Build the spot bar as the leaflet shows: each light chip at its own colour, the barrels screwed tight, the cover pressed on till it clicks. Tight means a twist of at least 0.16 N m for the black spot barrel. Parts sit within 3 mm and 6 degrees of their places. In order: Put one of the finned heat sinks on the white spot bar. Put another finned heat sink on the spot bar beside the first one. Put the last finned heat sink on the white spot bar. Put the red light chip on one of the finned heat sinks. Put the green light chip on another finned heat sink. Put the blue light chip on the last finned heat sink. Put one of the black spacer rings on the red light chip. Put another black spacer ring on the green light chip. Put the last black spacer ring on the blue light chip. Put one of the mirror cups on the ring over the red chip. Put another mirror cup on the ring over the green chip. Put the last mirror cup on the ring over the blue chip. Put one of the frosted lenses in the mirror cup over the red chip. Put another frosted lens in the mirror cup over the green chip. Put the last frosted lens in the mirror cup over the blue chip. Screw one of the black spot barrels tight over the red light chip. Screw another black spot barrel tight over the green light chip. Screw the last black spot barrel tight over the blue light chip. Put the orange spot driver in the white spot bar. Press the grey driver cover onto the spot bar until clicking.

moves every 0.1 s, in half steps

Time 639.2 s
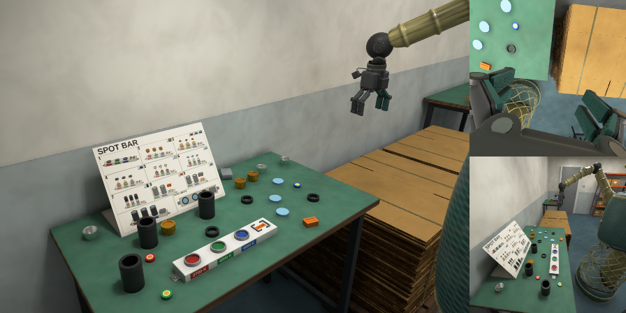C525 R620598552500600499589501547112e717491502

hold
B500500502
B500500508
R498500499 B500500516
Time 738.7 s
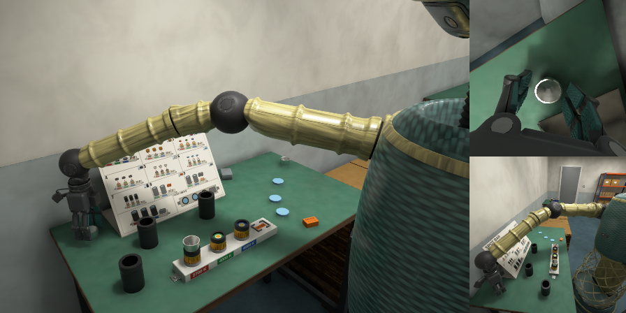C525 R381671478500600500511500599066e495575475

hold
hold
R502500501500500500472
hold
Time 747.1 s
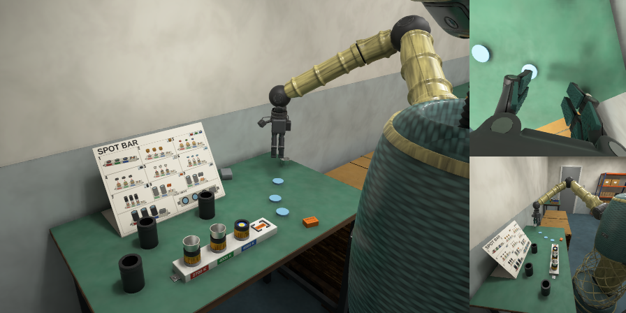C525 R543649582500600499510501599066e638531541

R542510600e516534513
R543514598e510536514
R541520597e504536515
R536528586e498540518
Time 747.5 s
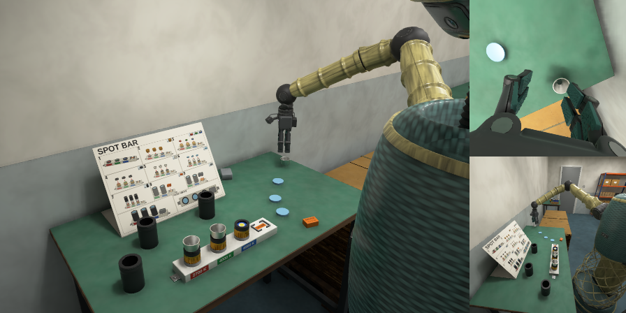C525 R552653604500600499510501599066e641539544

R530536570
R521538545
R507528522
R499512504
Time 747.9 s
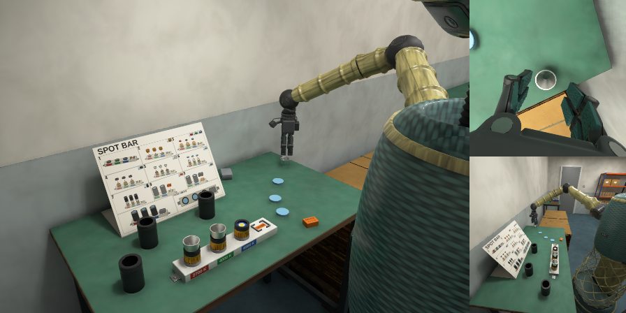C525 R557661613500600499511501599066e640545547

R498500496
hold
hold
hold
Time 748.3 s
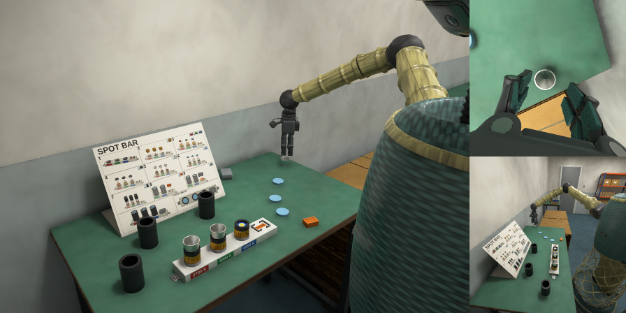C525 R557661613500600500511500599066e640544547

hold
R496498492
R496498492
R497498493
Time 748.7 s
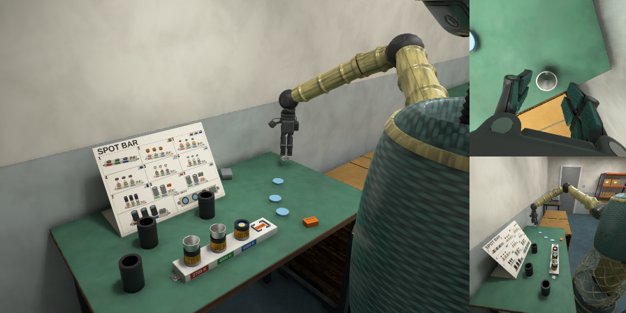C525 R556660612500600501511499599066e639543547

hold
hold
hold
R502506501
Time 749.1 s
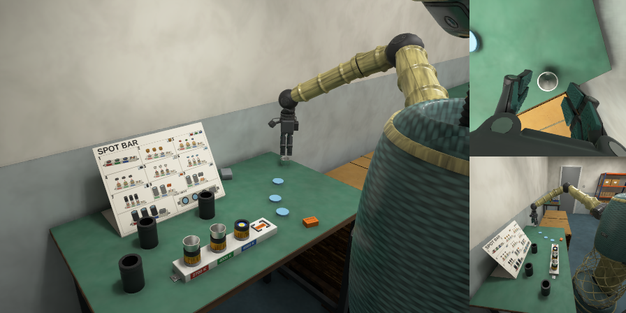C525 R555660612500600501511499599066e639544547

R498518499
R497532498
R498540499
R500542500e491524511
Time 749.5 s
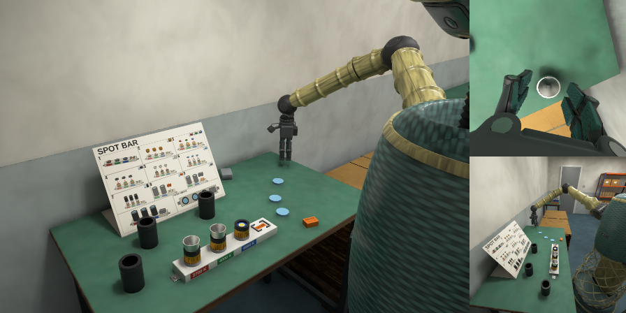C525 R555667611500600500511500599066e637547548

R500534500
R498520499
R498508496500500500500
hold
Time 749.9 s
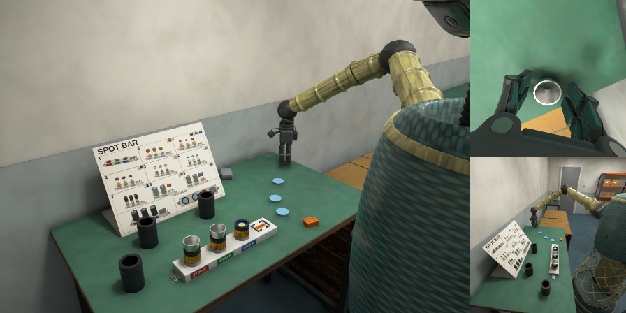C525 R555672612500600500511500599066e636549549

hold
R499494494500500500472
hold
hold
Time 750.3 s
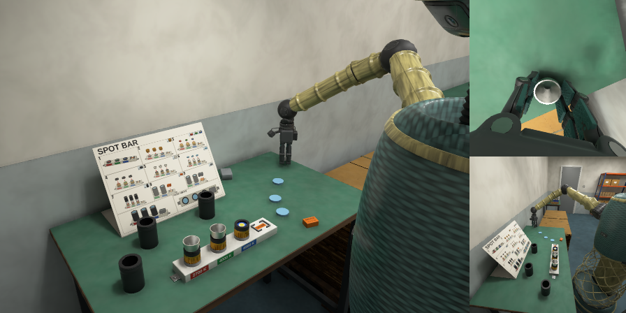C525 R555671611500600500511500599043e636548549

hold
R498496496
R498480496
R498464492
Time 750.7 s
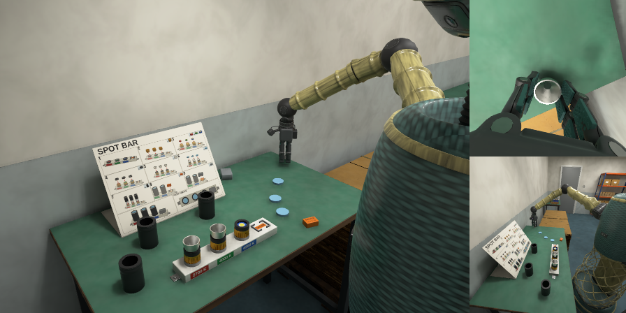C525 R555668611500600500511500599043e636548549

R489450466
R478444440e517468485
R468450419e513466484
R463460404e506466484
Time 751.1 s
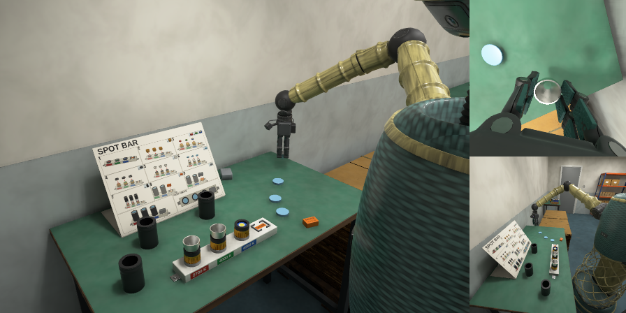C525 R549657597500600500511500599043e639539545

R460470397e497466486
R460476397e494468487
R462480398e487468487
R460484397e482468488
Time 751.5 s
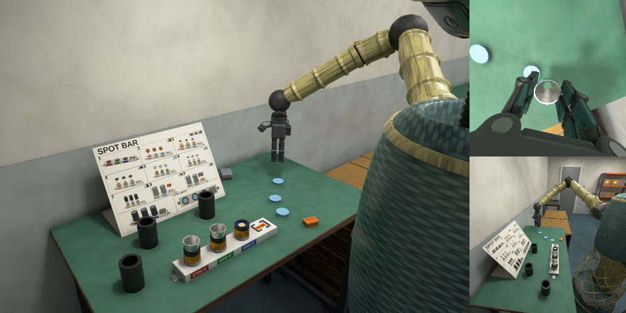C525 R541652574501600501511499599043e636530541

R459484399e477468487
R463486401e471466486
R463486401e468464483
R459482396499500502500e462462482
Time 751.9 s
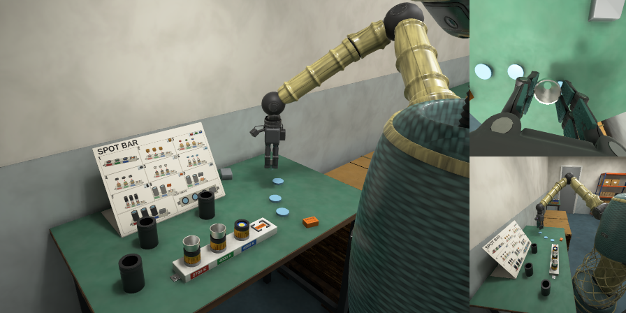C525 R532648552500600500511500599043e629521538

R458480393e456462480
R458480393e452462478
R459482396e448464477
R460484397e446466476
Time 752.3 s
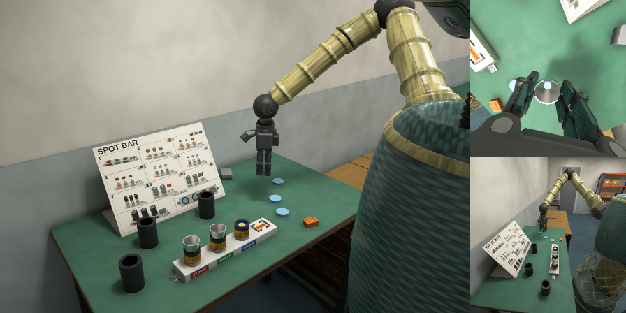C525 R523644529500600501511499599043e618512532

R459482396e441466473
R457482395e441466470
R458482393e438466466
R460482394e437468465
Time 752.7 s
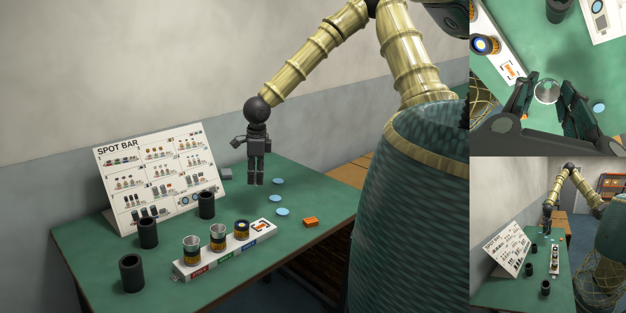C525 R515640506501600501511499599043e604504525

R459484396
R459486396
R459490396e429476458
R460496394e428482460
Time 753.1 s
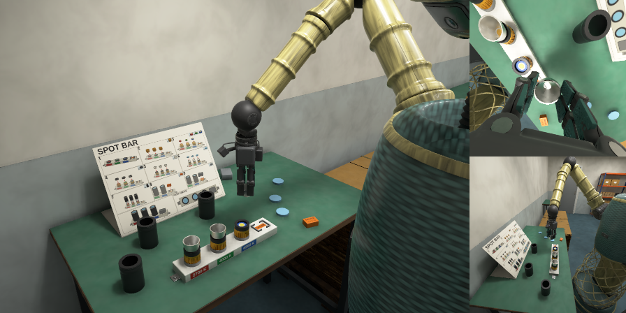C525 R507638486501600501511499599043e587496515

R462508405496500502500
R467520420
R478526447
R489526473
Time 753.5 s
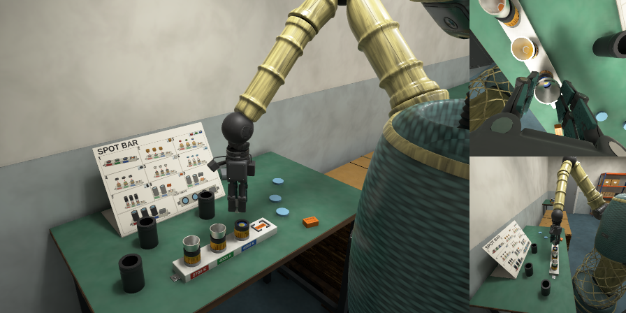C525 R500642468501600500511500599043e571494506

R497518491
R498508499
R498500499
hold
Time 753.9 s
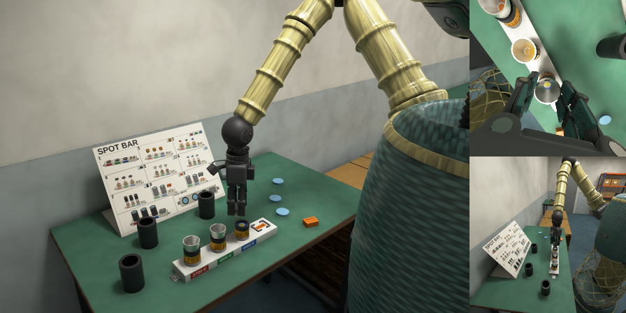C525 R500644468500600499511501599043e569495505

hold
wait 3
R501502503
R502502504
R502500504
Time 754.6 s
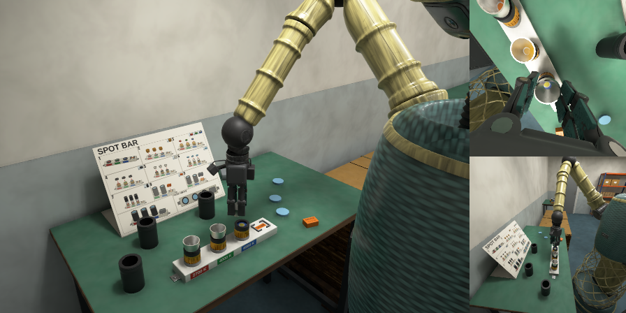C525 R500644468500600499511501599043e569495505

hold
hold
R506506499
R511510498e497502501
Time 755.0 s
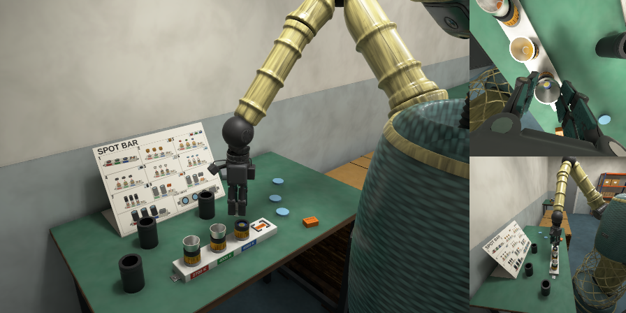C525 R501644469500600499511501599043e569495505

R514516497e493502500
R512520496e488504497
R507520497e484506494
R501520498e483506496
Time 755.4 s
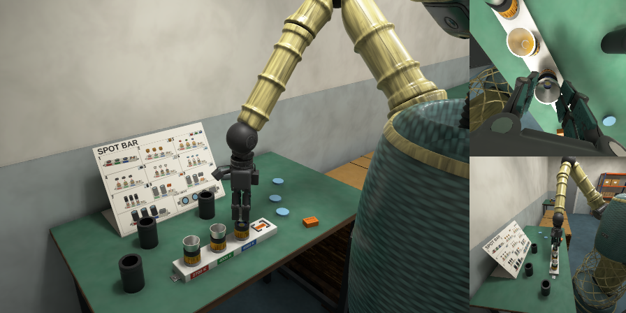C525 R503648468500600499511501599043e567496505

R500518500e482506498
R500516500e483506496
R500514500e486506496
R500514500e488506497
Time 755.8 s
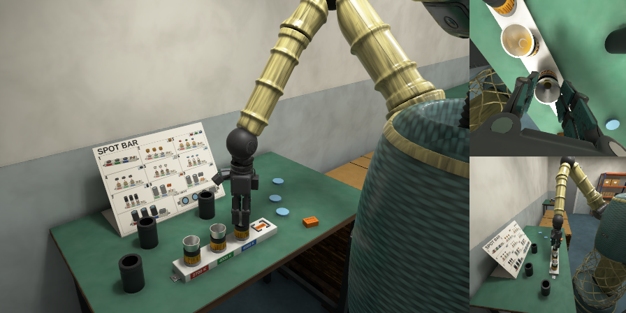C525 R503652468500600499511501599043e563497504

R500508500e492504497
Re497502498
hold
hold
R500502500500498500515
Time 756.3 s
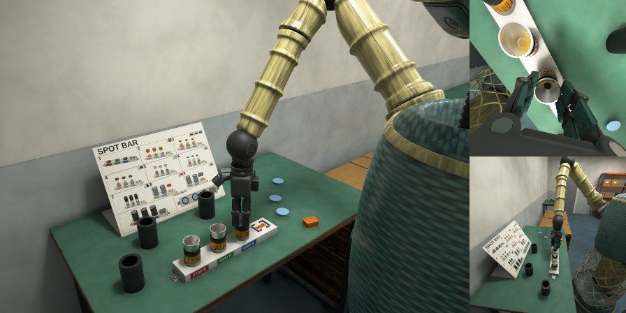C525 R503653468500600500511500599043e562497504

hold
hold
hold
R499490497
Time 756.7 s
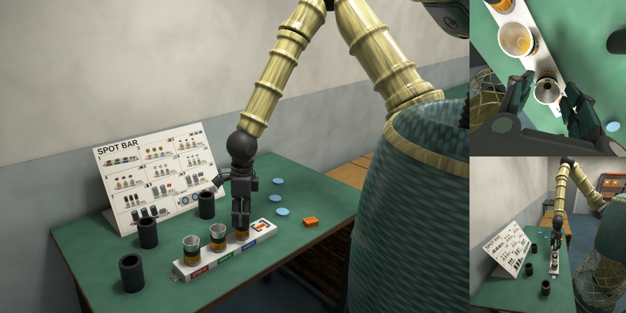C525 R503654468500600500510500599058e562498504

R499472497
R505460511500500500508e545488515
R512456529e563492528
R522464553e574498540
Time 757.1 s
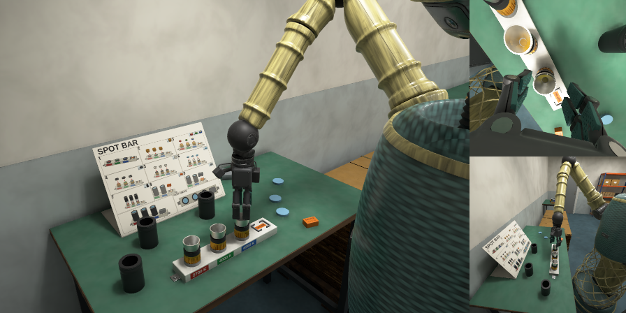C525 R504646471500600500510500599066e571495507

R530478578e582508547
R537492592e583516552
R540500599e581522551
R539506600503502499500e574524544
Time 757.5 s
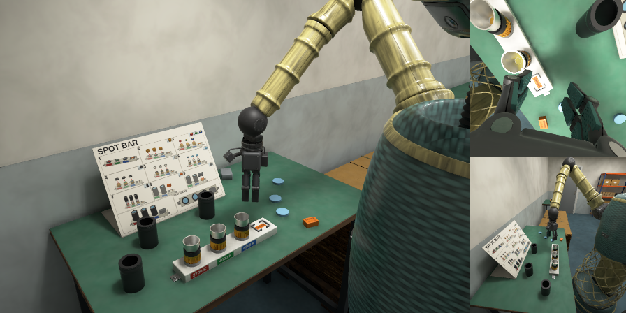C525 R512643490500600499510501599066e590499518

R539512598e570528539
R539514598e567530537
R540514599e565530536
R540514599e563530532
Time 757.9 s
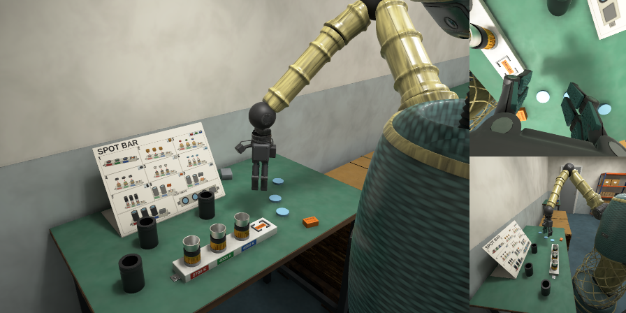C525 R520646512499600499511501599066e607506527

R540516599e559532527
R539516598e556534525
R539514598e555532522
R540516599e551534522
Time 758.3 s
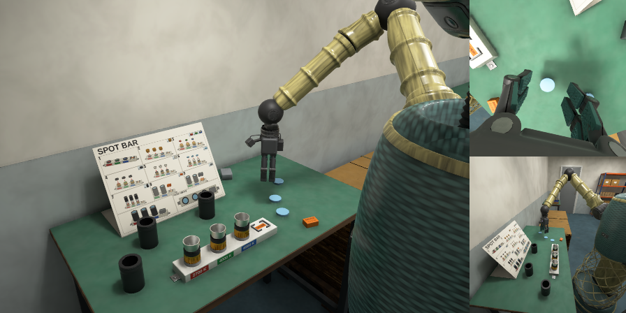C525 R528649530499600499511501599066e621514534

R539520598e544536520
R539522598e540538519
R539526598e533540519
R535534588e521538519
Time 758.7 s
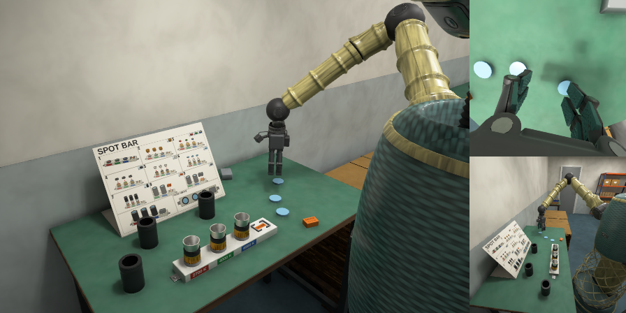C525 R538655554499600499511501599066e631523538

R531542573e511538519
R521542552e503532517
R512536529e494524513
R504522512501500498500e490512508
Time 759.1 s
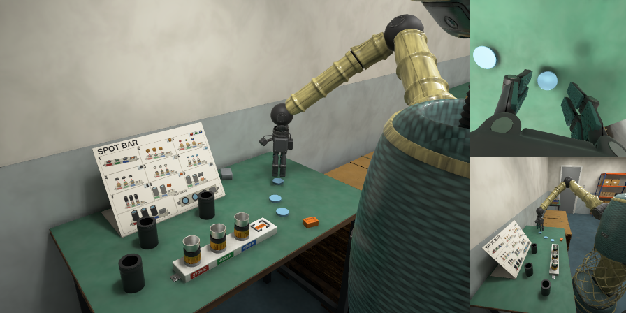C525 R543664567499600499511501599066e633530542

R499508502e493504503
hold
hold
hold
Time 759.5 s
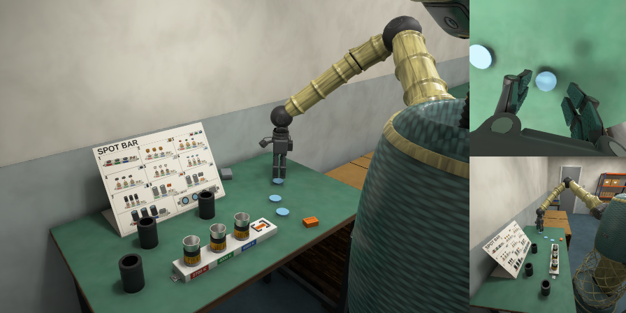C525 R543665567500600499511501599066e632531542

R500498500
R498500499
R498510496
R497522493
R496532495
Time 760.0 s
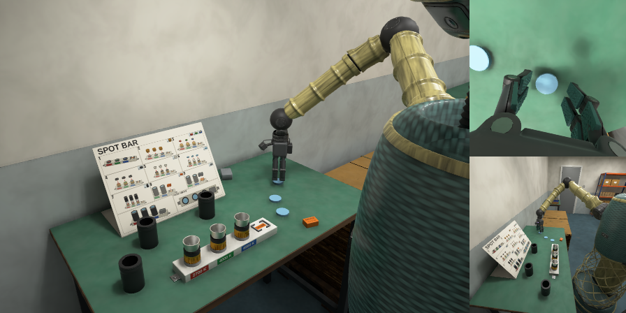C525 R542668566500600499511501599066e631532543

R498534496e482516509
R498526499e490514508
R501518498e494510506
R501508498e496504502
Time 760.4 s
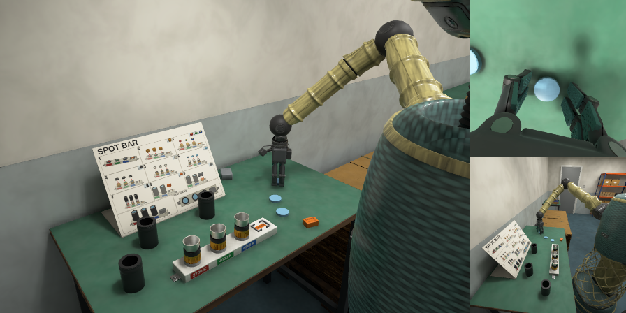C525 R542674566500600499511501599066e628534545

R499502497e497502501
hold
R501498498500500500472
hold
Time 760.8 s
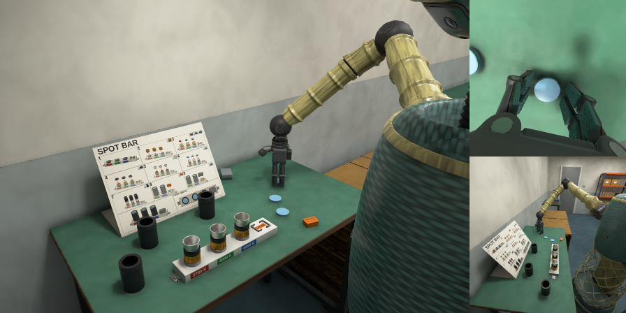C525 R542674566500600499511501599050e627535545

hold
R498500499
R498496499
R499482497502500501493
R496462492502500501504e514482490
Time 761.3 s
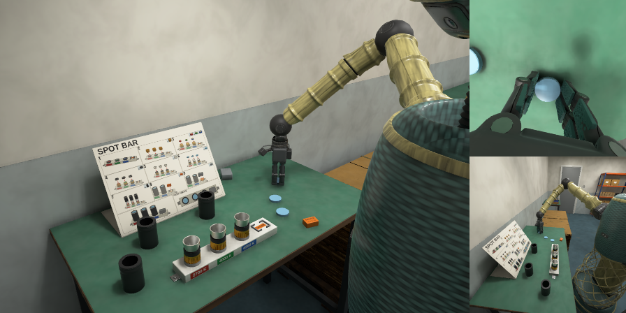C525 R542673566500600500511500599044e628534544

R483446472e504472486
R469440448e489460481
R455446430e470456480
R448456415e458458480
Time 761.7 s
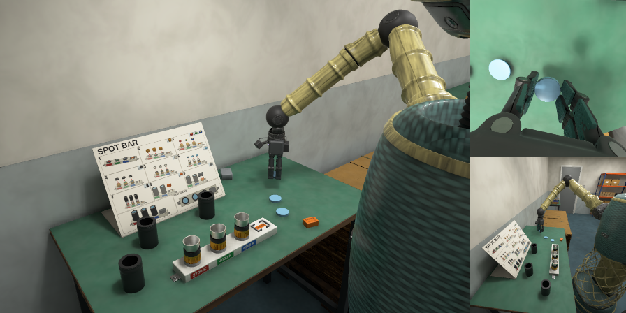C525 R537662558499600500511500599044e626525540

R446464411e451460480
R446470411e447464479
R444474410e442466479
R442476406e436468477
